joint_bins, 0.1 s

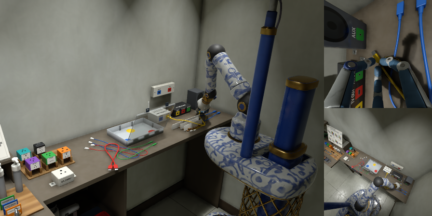R joints 5 48 -23 113 -18 -21 -145, 585 -250 828, 57 -33 -75, -65 38 -66, 13, tips 0 -15 146, 12 6 146, -12 7 146. Torso joints 533. Base. Camera -658 1169 1556, 71 -61 -36, -64 -77 5

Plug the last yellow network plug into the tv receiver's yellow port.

128 128 128 128 128 128 128 63 128 128 128 128 128 128 128 128 128 128 128 128 128
